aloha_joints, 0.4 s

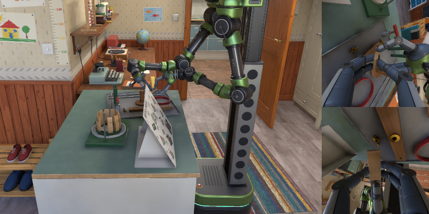R joints -15 29 67 70 -98 137, 512 76 136, -61 36 -71, -20 -93 -30, 20, tips 0 -20 144, 12 17 146, -12 17 146. L joints -37 -25 129 -52 -32 -148, 469 79 160, 71 5 -70, 66 -38 64, 3, tips 0 10 144, 12 -10 146, -12 -10 146. Torso joints 640. Base. Camera 416 1827 790, 1 -92 -39, -100 -2 2
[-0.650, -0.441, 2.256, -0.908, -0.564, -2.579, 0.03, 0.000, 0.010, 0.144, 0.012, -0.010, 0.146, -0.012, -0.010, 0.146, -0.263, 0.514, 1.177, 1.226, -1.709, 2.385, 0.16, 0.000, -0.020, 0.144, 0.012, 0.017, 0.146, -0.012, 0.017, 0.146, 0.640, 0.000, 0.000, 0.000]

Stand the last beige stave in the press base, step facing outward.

[-0.650, -0.442, 2.257, -0.907, -0.564, -2.580, 0.00, 0.000, -0.015, 0.130, 0.012, 0.010, 0.136, -0.012, 0.011, 0.136, -0.262, 0.515, 1.178, 1.226, -1.711, 2.387, 0.14, 0.000, -0.021, 0.144, 0.012, 0.018, 0.146, -0.012, 0.017, 0.146, 0.640, 0.000, 0.000, 0.000]
